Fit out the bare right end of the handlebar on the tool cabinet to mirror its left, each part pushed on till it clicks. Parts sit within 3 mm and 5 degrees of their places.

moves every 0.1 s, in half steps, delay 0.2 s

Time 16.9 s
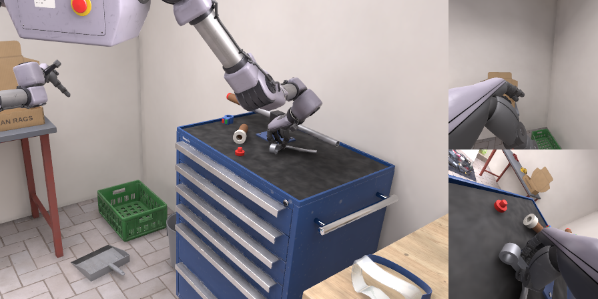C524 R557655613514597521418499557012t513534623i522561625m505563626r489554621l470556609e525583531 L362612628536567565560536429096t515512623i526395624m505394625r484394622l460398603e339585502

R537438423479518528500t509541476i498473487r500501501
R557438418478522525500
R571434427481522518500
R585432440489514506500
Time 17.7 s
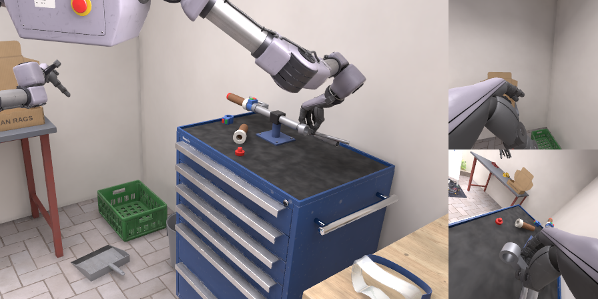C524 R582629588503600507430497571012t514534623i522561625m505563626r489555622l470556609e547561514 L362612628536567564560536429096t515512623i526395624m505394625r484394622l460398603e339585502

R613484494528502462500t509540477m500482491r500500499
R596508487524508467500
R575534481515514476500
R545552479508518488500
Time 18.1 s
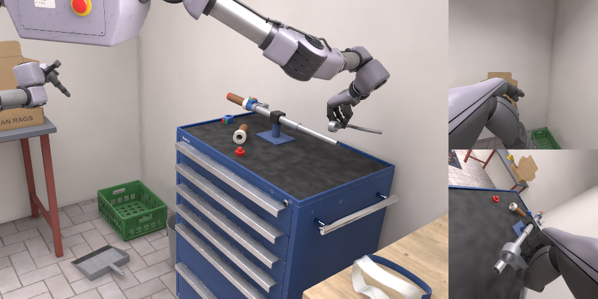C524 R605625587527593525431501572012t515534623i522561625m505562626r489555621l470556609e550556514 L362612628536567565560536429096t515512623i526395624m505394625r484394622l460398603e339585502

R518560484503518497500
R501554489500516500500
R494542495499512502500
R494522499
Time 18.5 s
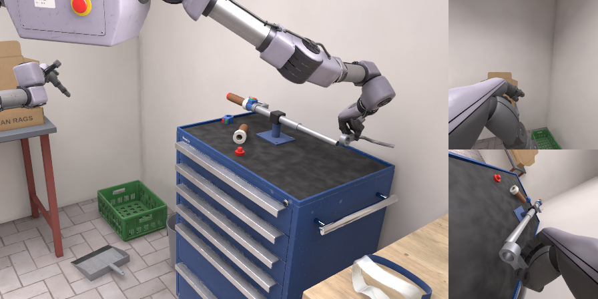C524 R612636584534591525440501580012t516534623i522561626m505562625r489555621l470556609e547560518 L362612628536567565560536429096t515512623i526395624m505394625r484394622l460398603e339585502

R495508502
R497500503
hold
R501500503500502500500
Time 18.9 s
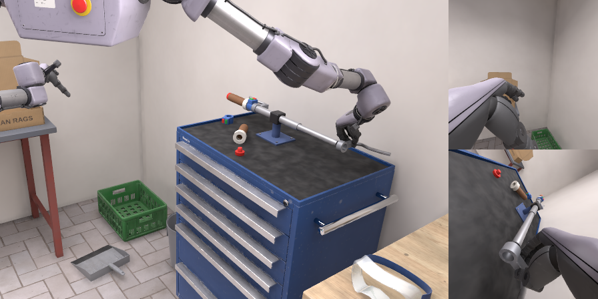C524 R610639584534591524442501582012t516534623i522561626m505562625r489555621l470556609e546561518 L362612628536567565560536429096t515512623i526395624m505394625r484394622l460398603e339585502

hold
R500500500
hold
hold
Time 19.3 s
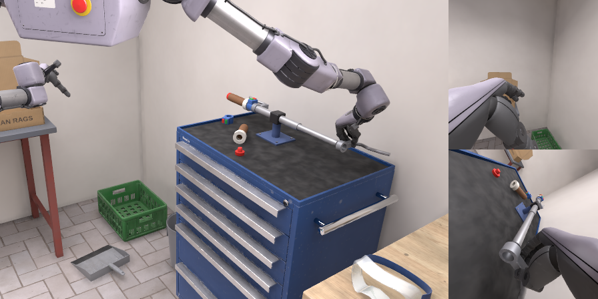C524 R610639584534591523443500582012t516534623i522561626m505562625r489555621l470556609e546562518 L362612628536567565560536429096t515512623i526395624m505394625r484394622l460398603e339585502

R505498504503498503500
R505498509505494509500
R499498513505494509500t507540478
R492500514
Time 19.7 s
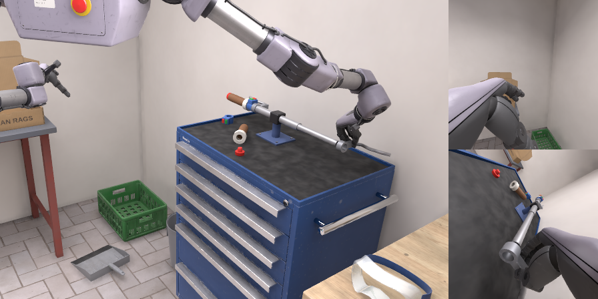C524 R611639585531592526441497581012t516534623i522561626m505562625r489555621l470556609e547561523 L362612628536567565560536429096t515512623i526395624m505394625r484394622l460398603e339585502

R490502507
R494500508
R493498510
R493498510
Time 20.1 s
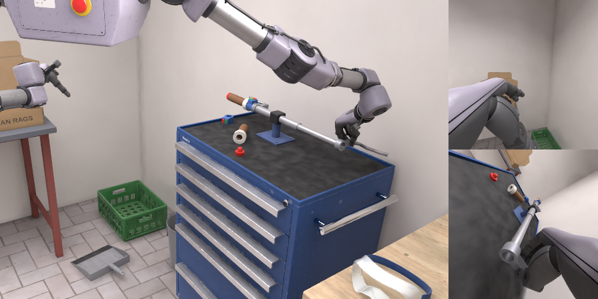C524 R609639587529592527440496580012t516534623i522561625m505562625r489555621l470556609e546561525 L362612628536567565560536429096t515512623i526395624m505394625r484394622l460398603e339585502

R493500510500502500500
R493500510
R493500510500508500500
R494498508500512500500
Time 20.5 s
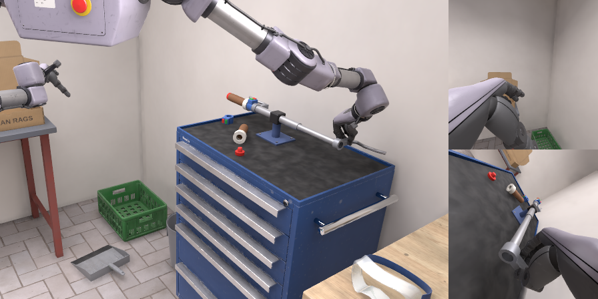C524 R608639589529592526441496581012t516534623i522561625m505562625r489555621l470556609e546562524 L362612628536567565560536429096t515512623i526395624m505394625r484394622l460398603e339585502

R494498508500514500500
R493498510500512500500
hold
hold
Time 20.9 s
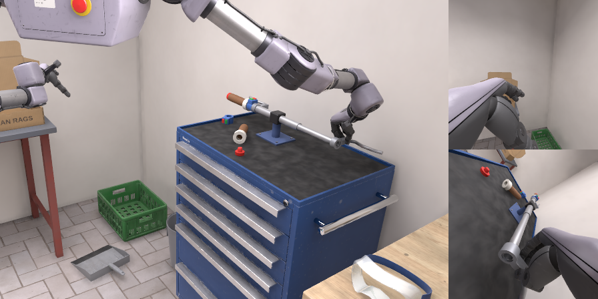C524 R607639590532592523449496586012t515534623i522561625m505562625r489555621l470556609e545564518 L362612628536567565560536429096t515512623i526395624m505394625r484394622l460398603e339585502

R499500502
hold
R498500504
R492498512
R483498523
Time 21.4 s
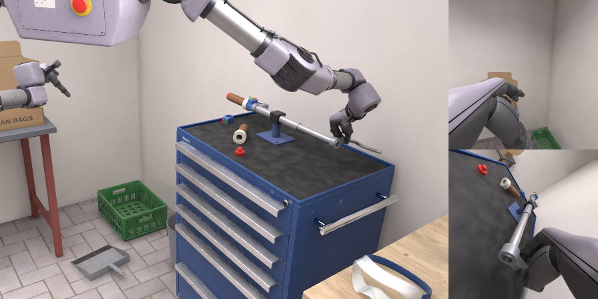C524 R606639591532592523449496586013t515534623i522561625m505562625r489555621l470556609e545564518 L362612628536567565560536429096t515512623i526395624m505394625r484394622l460398603e339585502

R474498537
R469500545500502500500
R464500550
R467498549
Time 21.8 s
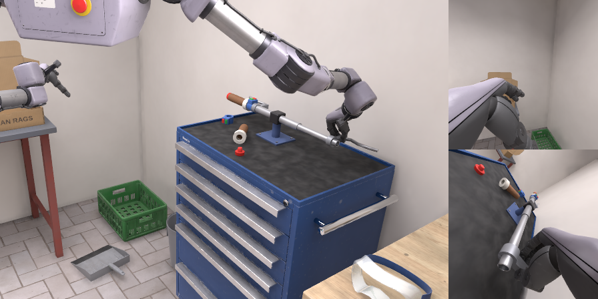C524 R603639596532592523449496586013t515534623i522561625m505562625r489555621l470556609e543567519 L362612628536567565560536429096t515512623i526395624m505394625r484394622l460398603e339585502

R467498549
R464498550
R464498550
R464498550
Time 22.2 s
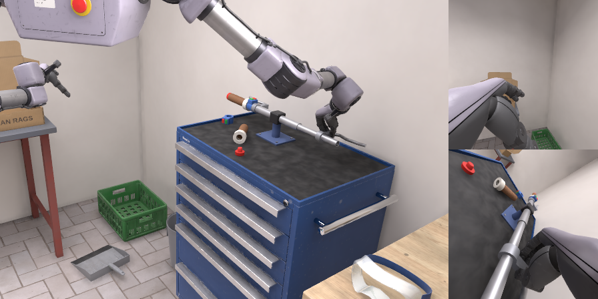C524 R595639606532592523449496586013t515534623i522561625m505562625r489555621l470556609e539571522 L362612628536567565560536429096t515512623i526395624m505394625r484394622l460398603e339585502

R468500547
R472500542
R475498535
R480498528
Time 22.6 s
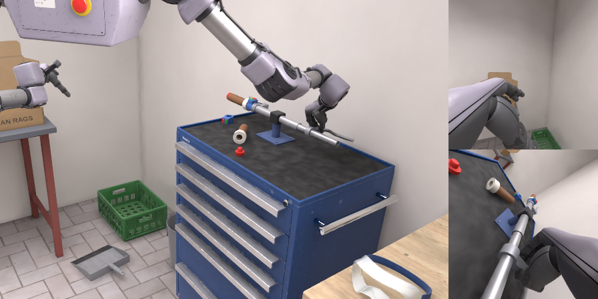C524 R588639616532592523449496586013t515534623i522561625m505562625r489555621l470556609e535575528 L362612628536567565560536429096t515512623i526395624m505394625r484394622l460398603e339585502

R487498518
R492500512
hold
hold
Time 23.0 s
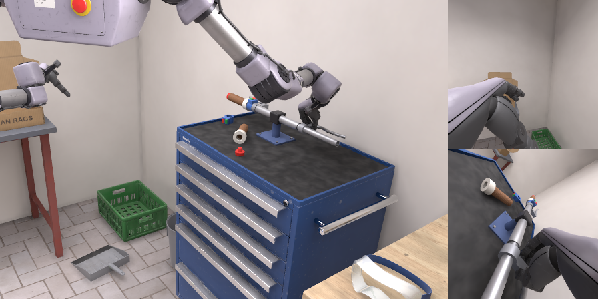C524 R585639621532592523449496586013t515534623i522561625m505562625r489555621l470556609e532577531 L362612628536567565560536429096t515512623i526395624m505394625r484394622l460398603e339585502

hold
R505504498493504515500
R508506497490506522500
R504500495502506496500
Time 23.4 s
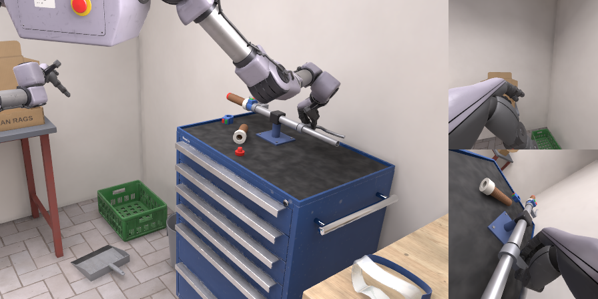C524 R585639621531592523450496586013t514534623i522561625m505562625r489555621l470556609e533576533 L362612628536567565560536429096t515512623i526395624m505394625r484394622l460398603e339585502

R498492495516504470500
R500498500504502491500
R504506506487502525500
R501502507489500519500
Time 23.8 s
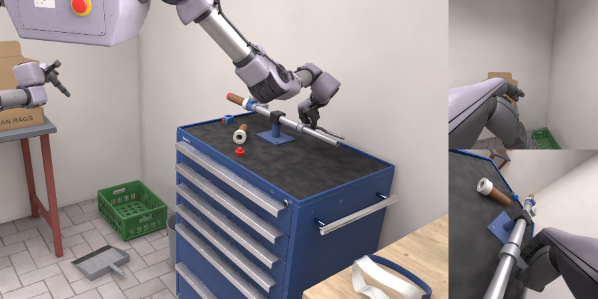C524 R584639621536590525452495588013t514534623i522561625m505563626r489555621l470556609e532577529 L362612628536567565560536429096t515512623i526395624m505394625r484394622l460398603e339585502

R496496505503500493500
R495496502508500486500
hold
R499498502
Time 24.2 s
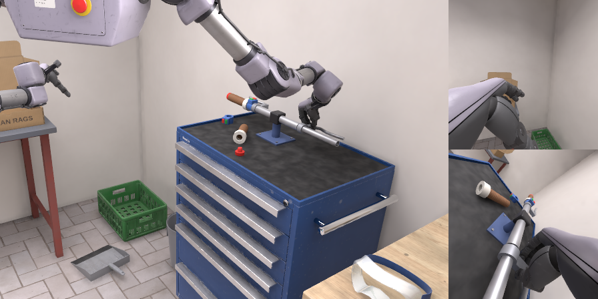C524 R584640622530593521452495588013t514533623i522560625m505562625r489555621l470556609e532577532 L362613628536567565560536429096t515512623i526395624m505394625r484394622l460398603e339585502

Rt510540478m500482491
hold
hold
R495500506t511545473i498471485m500480490
R489498515t511546472i498470484
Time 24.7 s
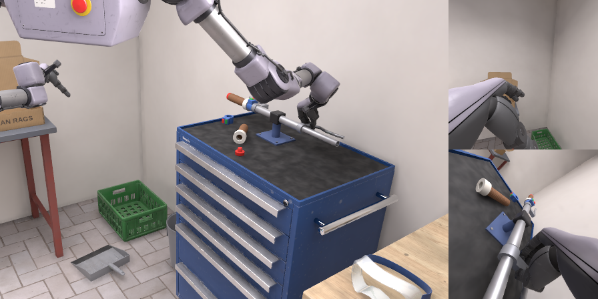C524 R584639622530593522452494587013t514533624i522560625m505562625r489555621l470556609e532577532 L362612628536567565560536429096t515512623i526395624m505394625r484394622l460398603e339585502

R485498519
R482498520502502501500t512547471
R477498527503502503500
R472498533505500504500t513549469i498474486m500483491
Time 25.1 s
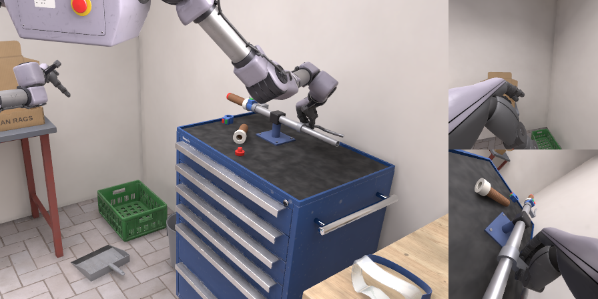C524 R583639623531593522452495588013t513532624i521558625m505561625r489555621l470556609e531578533 L362613628536567564560536429096t515512623i526395624m505394625r484394622l460398603e339585502

R468496536t510552467i498476487m500486493
R465494539508500501500
R466492537513500495500
R469490534517498488500i499482490m500492496
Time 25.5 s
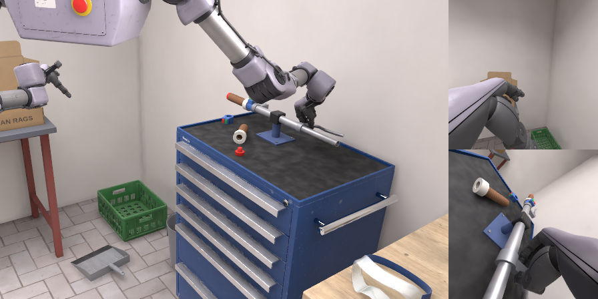C524 R582639625531593521453496588013t511526624i521552623m505555623r489555621l470556609e529579534 L363613627536567564560536428096t515512623i526395624m505394625r484394622l460398603e339585502

R470486532516498483500t513560466
R471482531516498483500i499486491
R471480531516498483500
R473478530514498484500
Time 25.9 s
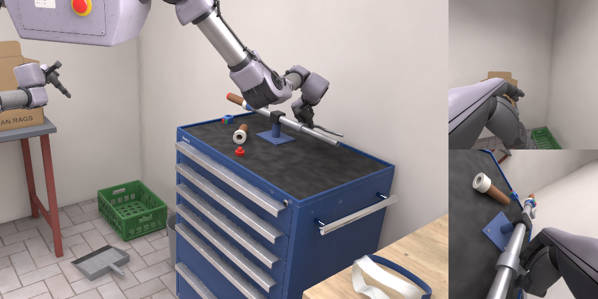C524 R580639626541587527452495588013t509521625i520547621m505550621r489555621l470556609e526582529 L363613627536567564560536429096t515512623i526395624m505394625r484394622l460398603e339585502

hold
hold
R481480527503498503500
R486482520500498509500
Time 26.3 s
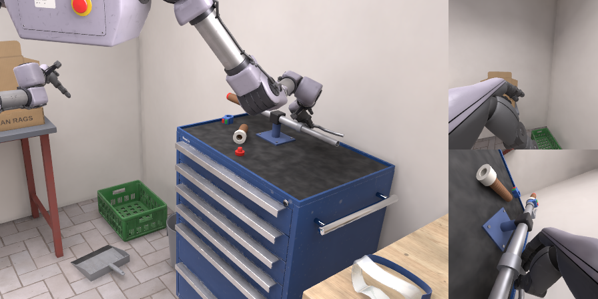C524 R580639626548582531452495587013t509521625i520547620m505550621r489555621l470556609e525584526 L362613627536567564560536429096t515512623i526395624m505394625r484394622l460398603e339585502

R493484515497498512500
R498486510496498514500
R498488510
hold
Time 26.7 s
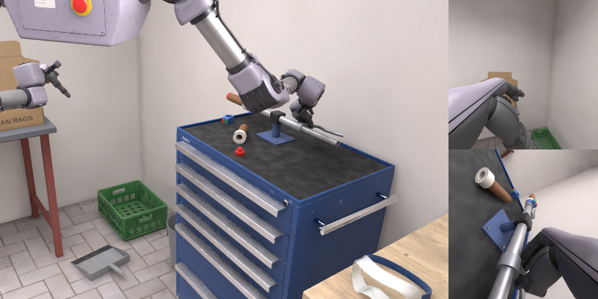C524 R581639625542586529452494587012t509523624i521549621m505552622r489555621l470556609e528581528 L362613627536567564560536429096t515512623i526395624m505394625r484394622l460398603e339585502

R493488515500500500500t514557467i499482490m500492496
hold
hold
R500490504501498498500
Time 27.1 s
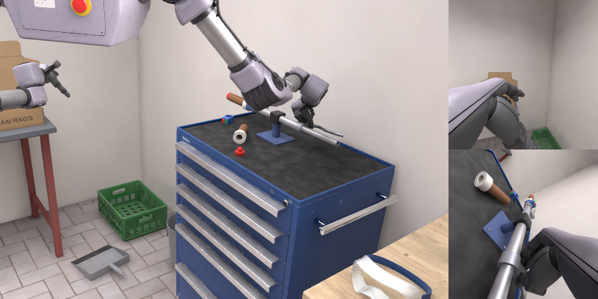C524 R581639625540587528452494588012t509525624i521551622m505554622r489555621l470556609e528581528 L362613628536567564560536429096t515512623i526395624m505394625r484394622l460398603e339585502

R508492497499500497500
R511492496
R511492496499500497500t512554468i498478487m500488494
Rt512553469i498476487r500494498
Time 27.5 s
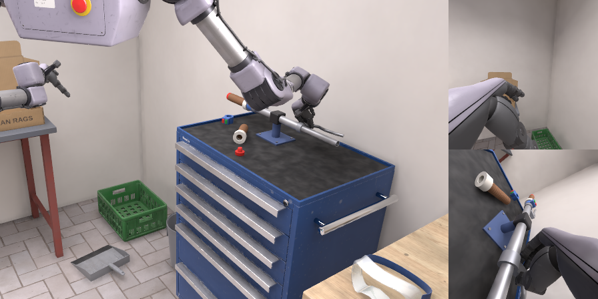C524 R581639624540587528452494588012t510528624i521553623m505556623r489555621l470556609e529580527 L361612628536567565560536429096t515512623i526395624m505394625r484394622l460398603e339585502

hold
hold
R506494501t505529490i499487494m500493497r500501500
R505494502t500499500i500499500m500499500r500504501
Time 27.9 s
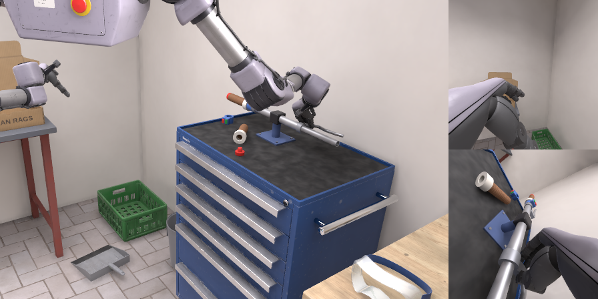C524 R582639624540587528452494588012t510529624i521555623m505557623r489550619l470556609e529580527 L361612628536567565560536429096t515512623i526395624m505394625r484394622l460398603e339585502

Ri500500499m500500499r500505501l500501500
R506494501i500501500m500501500r500504501
R504494500t500500499r500503501l500502500
Ri500501500m500501500l500502500
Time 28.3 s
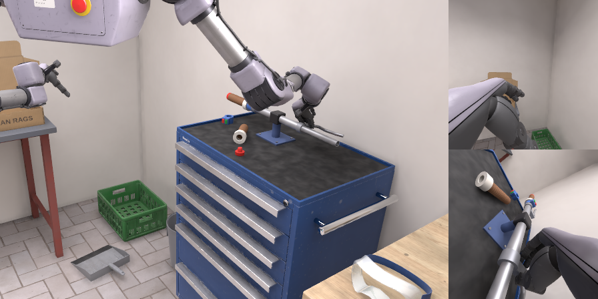C524 R582638624541587528452495588016t510526625i521556624m505559623r489554620l470557609e529580527 L362612628536567565560536429096t515512623i526395624m505394625r484394622l460398603e339585502

Rt500496499i500504500m500505500r500505500l499505500
Rt503494500i501511500m500510501r499511500l499507500
Rt504495501i501514501m500511502r499514501l498511500
Rt504499501i501509501
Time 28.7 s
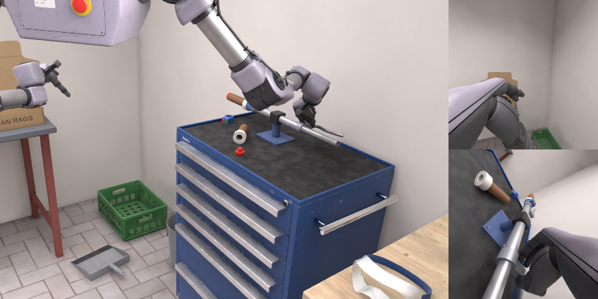C524 R582638624541587527452495588021t510525624i522560624m505562623r488558621l469560609e529580527 L362612628536567565560536429096t515512623i526395624m505394625r484394622l460398603e339585502

R498494499l499507500
R488466497501498498500t501498500i500504501m500505501r499506500l499507500
R470438493501496498500t501494500i501507501m500508501r499508500l498508500
R431440497502492496500t501491500i501510500m500511500r499510500l498510500
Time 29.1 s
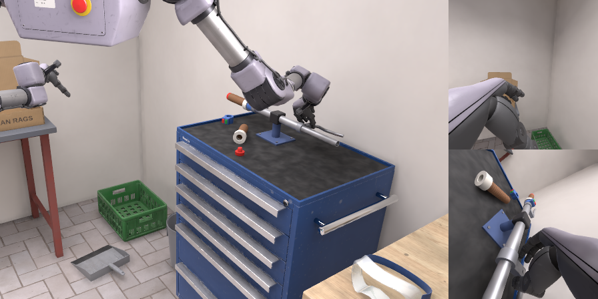C524 R582637624541587527452495588034t514522625i523571625m505571625r487570622l467571610e530580525 L362612628536567565560536429096t515512623i526395624m505394625r484394622l460398603e339585502

R395462509505486494500m500507500
R372492525505482494500
R369506537506480492500t500498500
R372514549507480490500r500501500
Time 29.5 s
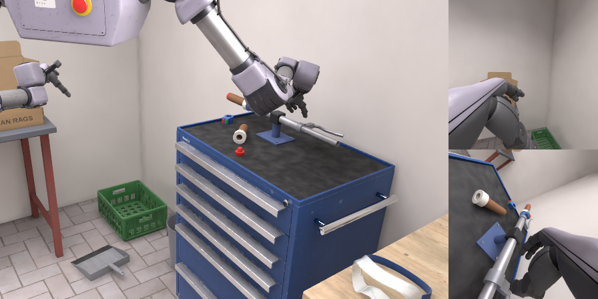C524 R566626624542584533445495584052t515514625i524581625m505582625r486580622l465581610e525584517 L362612628536567565560536429096t515512623i526395624m505394625r484394622l460398603e339585502

R375516557507478490500
R381516569507478490500
R386516576507478490500
R394516584506478492500
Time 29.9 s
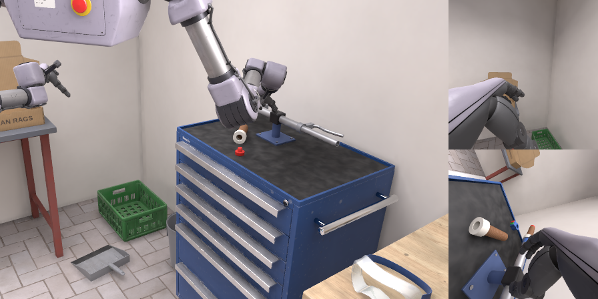C524 R540629635543580542433496574054t515512625i524581625m505582626r486581622l465582610e504595526 L362612628536567565560536429096t515512623i526395624m505394625r484394622l460398603e339585502

R403516588506478492500
R414516593506480492500
R429518588506484492500
R447522583505486494500
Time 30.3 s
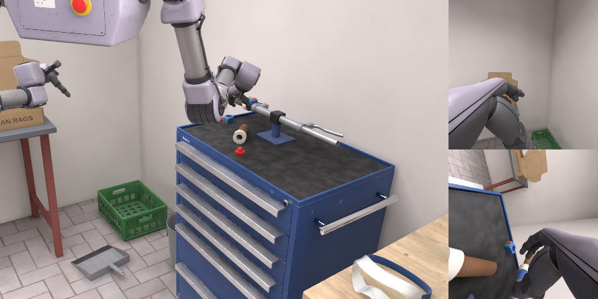C524 R518632653540575552422498563054t515512625i524581625m505582626r486582622l465582610e486596543 L362612628536567565560536429096t515512623i526395624m505394625r484394622l460398603e339585502

R464524569504488495500
R481524551503492497500
R488524536501496498500
R495518520501498498500
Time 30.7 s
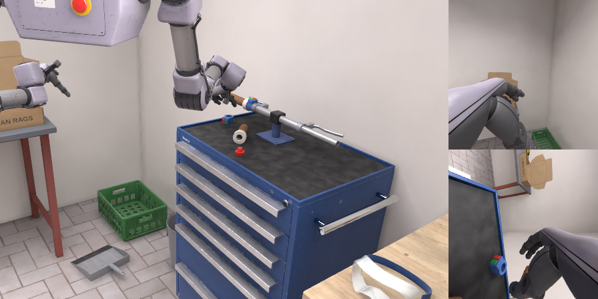C524 R508637670538571559417500555054t515512625i524581625m505582626r486582622l465582610e481591557 L362612628536567565560536429096t515512623i526395624m505394625r484394622l460398603e339585502

R499510508
hold
R502502501
hold
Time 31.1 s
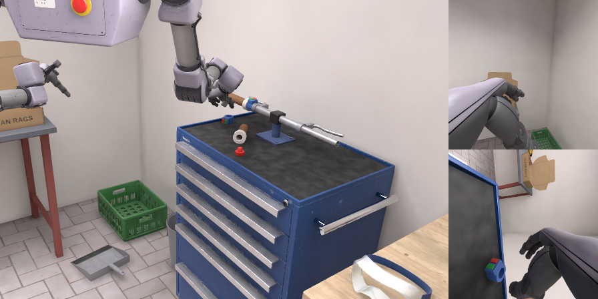C524 R507640674538571560416500554054t515512625i524581625m505582626r486582622l465582610e481589560 L362612628536567565560536429096t515512623i526395624m505394625r484394622l460398603e339585502

hold
hold
R506524507t500502500i500498500m500498500r500498500l500499500
R511550514t500505500i500495500m500495500r500495500l501496500
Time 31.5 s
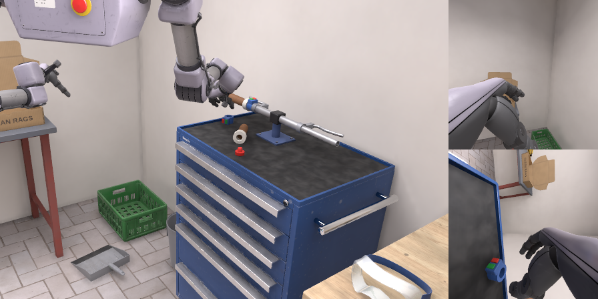C524 R507640674538571560416500554054t515512625i524581625m505582626r486582622l465582610e482589560 L362612628536567565560536429096t515512623i526395624m505394625r484394622l460398603e339585502

R514562517m500495500
R512558517t500505500i500495500m500495500r500495500l501496500
R509548513t500506499m500498499l501497500
R507532510t501523495i499488498m500494498
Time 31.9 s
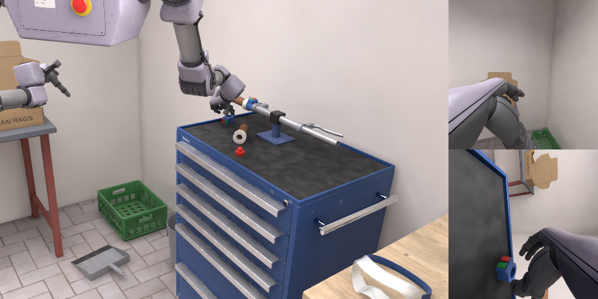C524 R510651677538570560416500554044t515517625i523576625m505577626r487577622l466578610e486584568 L362612628536567565560536429096t515512623i526395624m505394625r484394622l460398603e339585502

R502518505t500501500i500499500m500499500
Rt500495501
Rt500490502i500504501
hold
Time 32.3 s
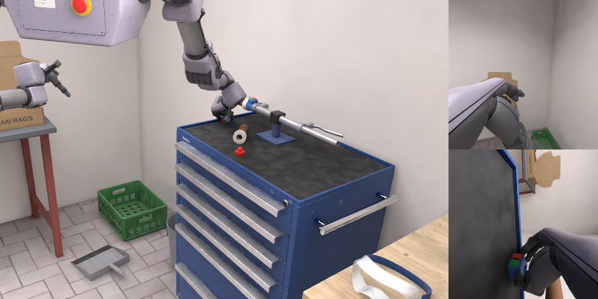C524 R510656679538570560416500554035t515523624i523573625m505574625r487575622l466576610e488579573 L362612628536567565560536429096t515512623i526395624m505394625r484394622l460398603e339585502

Rt500502500i500499500m500498500r500498500
Rt500507500i499494500m500495500r501494500l501496500
Ri499491500m500491500r501491500l502493500
Rt500506500i500495500m500495500r500494500l502490500
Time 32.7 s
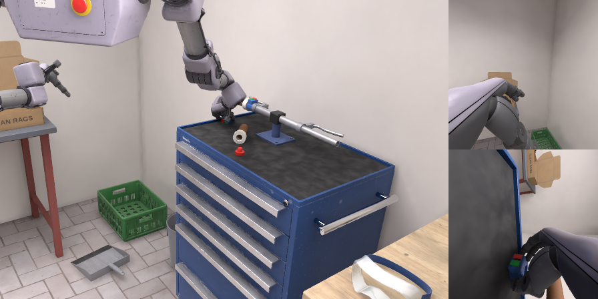C524 R510656678538571560416500554037t515521625i523573625m505573625r487573622l466575610e488580573 L362612628536567565560536429096t515512623i526395624m505394625r484394622l460398603e339585502

Rt500501500i500495500m500499500r501494500l501496500
Rt501512497i500495499m500497499r500495500l501496500
Rt503533488i499484495m500491497l501497500
Rt506549474i498474489m500485494
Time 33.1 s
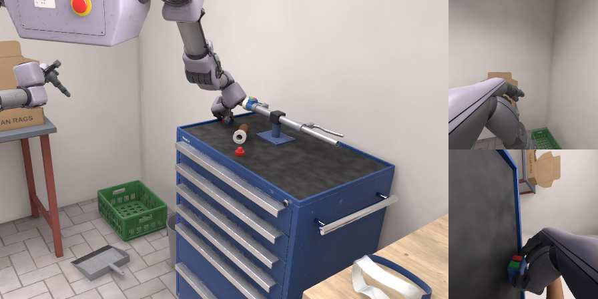C524 R510656678538571560416500554029t515524625i522568626m505569626r488564622l468567610e488580573 L362612628536567565560536429096t515512623i526395624m505394625r484394622l460398603e339585502

Rt507551471i498470487m500483493
Ri497469486m500480492l500499500
Rt510548472r500499500l500498500
hold
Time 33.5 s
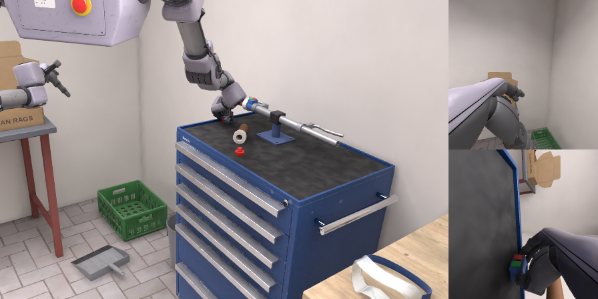C524 R510656679538571560416500554025t511529623i522568626m505571626r488562622l468564610e488580573 L362612628536567565560536429096t515512623i526395624m505394625r484394622l460398603e339585502

Rt511544476i498471488m500479492
R501496498499500502500t511539481i498474490m500481493
R507476494499502508500t510536484i498475491m500482494
R517452481495502515500t509534485i498477492m500483494
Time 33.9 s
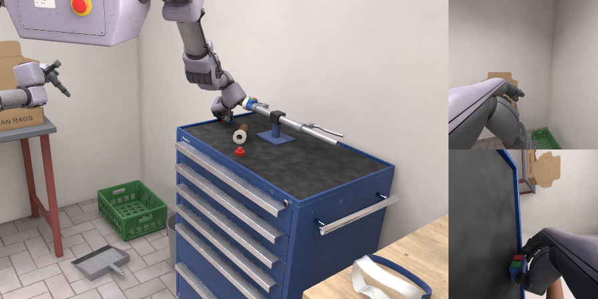C524 R510655678538571560416500554026t513529624i522568626m505571626r488561622l469562610e488580573 L362612628536567565560536429096t515512623i526395624m505394625r484394622l460398603e339585502

R538442451491500535500t506533486m500485494
R552448420484500554500t505531488i498478493m500486495
R564454397478500563500t504530488i498479493m500487495
R562462392476500562500i498480493
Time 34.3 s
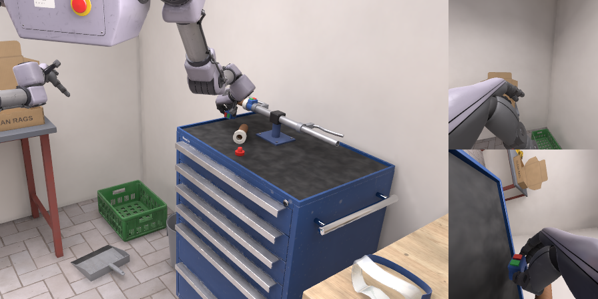C524 R516646669521582554419484556026t516527624i522568626m505569626r488561622l469562610e495586561 L362612628536567564560536429096t515512623i526395624m505394625r484394622l460398603e339585502

R564476388475506559500
R566488385472510557500t504535485i498477492m500486495
R565500382469516554500t504539483i498475491m500485495
R563508386468520551500t505540481i498474490m500485494
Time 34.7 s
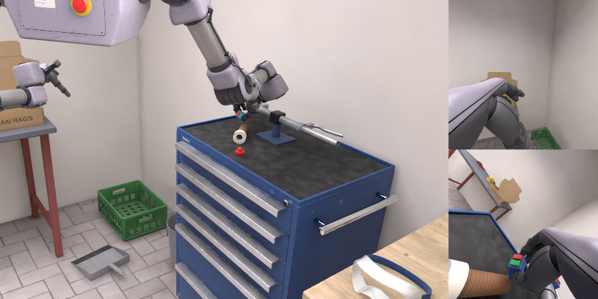C524 R528641645486591538432463564026t516527624i522568626m505569626r488561622l469562610e515585545 L362612628536567564560536429096t515512623i526395624m505394625r484394622l460398603e339585502

R561516381467524549500t505539482
R561516381466526546500i498475491
R561516381467530544500
R564514384466534542500t506538483
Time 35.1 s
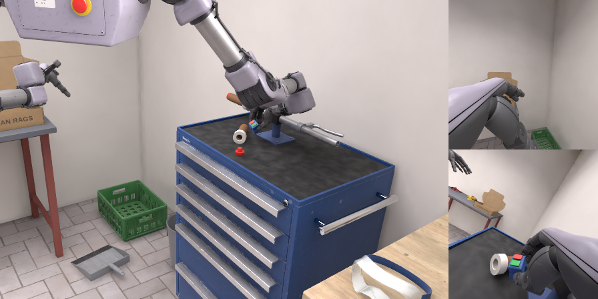C524 R539643620459589521458461582026t515528624i522568626m505569626r488561622l469562610e527581531 L362612628536567564560536429096t515512623i526395624m505394625r484394622l460398603e339585502

R568514384465540539500
R573512388466544537500t506537484i498476491
R579512393468550536500
R584508402470554532500
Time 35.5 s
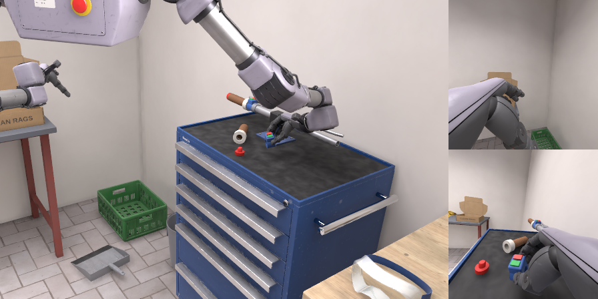C524 R552645596440578515493476597026t515528624i522568626m505569626r488561622l469562610e536575516 L362612628536567564560536429096t515512623i526395624m505394625r484394622l460398603e339585502

R593504406472558529500
R601500414474558523500
R609492429479556512500
R611484445485552504500
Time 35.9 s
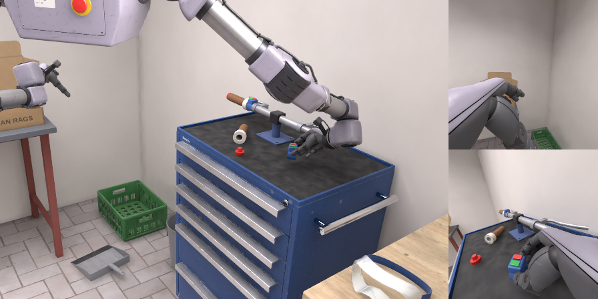C524 R571646577432569527535498594026t515528624i522568626m505569626r488561622l469562610e542567507 L362612628536567564560536429096t515512623i526395624m505394625r484394622l460398603e339585502

R612476467493550497500
R600472493496546494500
R585472512501542494500
R564474523505534494500
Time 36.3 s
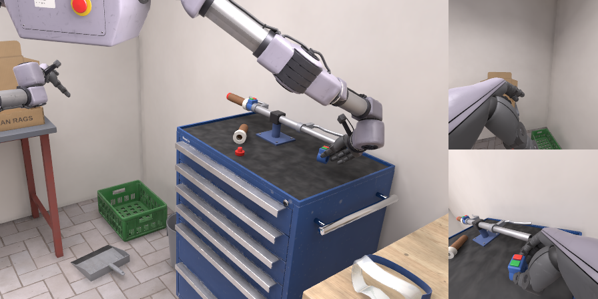C524 R594641570445571544566505575026t515528624i522568626m505569626r488561622l469562610e546560503 L362612628536567565560536429096t515512623i526395624m505394625r484394622l460398603e339585502

R544480529505526494500
R529486528504520495500
R513492519503512497500
R501498512
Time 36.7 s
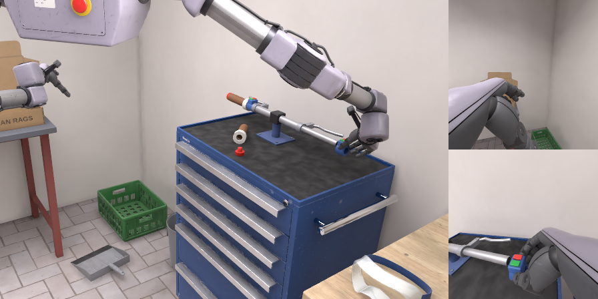C524 R605637575458571556580500560026t515528624i522568626m505569626r488561622l469562610e547558503 L362612628536567565560536429096t515512623i526395624m505394625r484394622l460398603e339585502

hold
R497500503
hold
R500500500
